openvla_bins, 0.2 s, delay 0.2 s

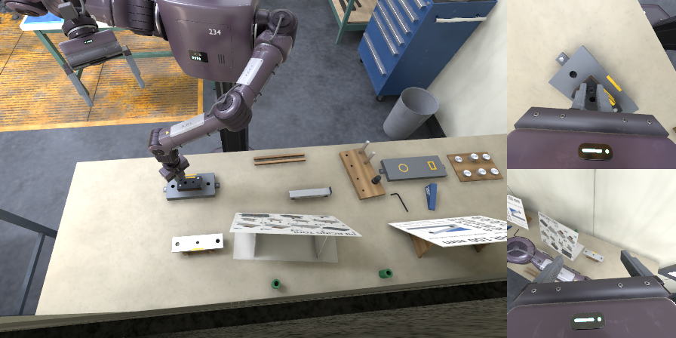R -322 -181 597, 38 88 27, -82 46 -34, 110. L -319 41 1110, -2 47 88, 69 -63 36, 19. Base. Camera 1922, 2 -48 -88

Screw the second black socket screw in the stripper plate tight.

128 128 128 128 128 128 255 128 128 128 128 88 55 44 128 128 128
